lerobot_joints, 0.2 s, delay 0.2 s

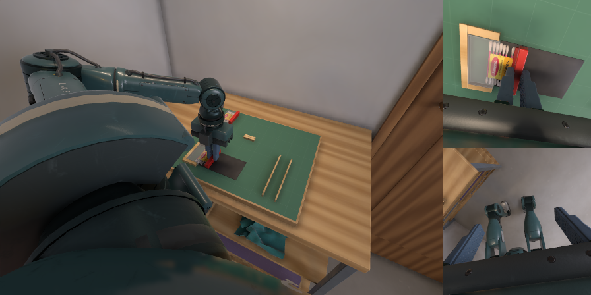R joints 109 36 -84 120 -69 97 -94, 338 -98 261, 0 0 -100, 0 -100 0, 110. L joints 97 101 -114 117 81 -75 47, 293 470 42, 0 0 -100, 50 -86 0, 11. Torso joints 367. Base. Head 58 43. Camera 73 70 500, 39 62 -68, 85 -53 0
{"right_j1.pos": 108.5, "right_j2.pos": 35.7, "right_j3.pos": -84.3, "right_j4.pos": 119.7, "right_j5.pos": -68.6, "right_j6.pos": 96.5, "right_j7.pos": -94.0, "right_grip.pos": 100, "left_j1.pos": 97.3, "left_j2.pos": 100.9, "left_j3.pos": -114.2, "left_j4.pos": 116.6, "left_j5.pos": 81.1, "left_j6.pos": -75.5, "left_j7.pos": 47.2, "left_grip.pos": 10, "t1.pos": 366.8, "forward.pos": 0.0, "left.pos": 0.0, "turn_left.pos": 0.0, "pan.pos": 57.9, "tilt.pos": 43.1}

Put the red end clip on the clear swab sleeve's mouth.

{"right_j1.pos": 108.5, "right_j2.pos": 35.7, "right_j3.pos": -84.3, "right_j4.pos": 119.7, "right_j5.pos": -68.6, "right_j6.pos": 96.6, "right_j7.pos": -94.0, "right_grip.pos": 100, "left_j1.pos": 96.7, "left_j2.pos": 103.2, "left_j3.pos": -113.3, "left_j4.pos": 115.4, "left_j5.pos": 81.3, "left_j6.pos": -75.9, "left_j7.pos": 43.3, "left_grip.pos": 0, "t1.pos": 366.8, "forward.pos": -0.2, "left.pos": 0.0, "turn_left.pos": 0.0, "pan.pos": 57.8, "tilt.pos": 43.1}
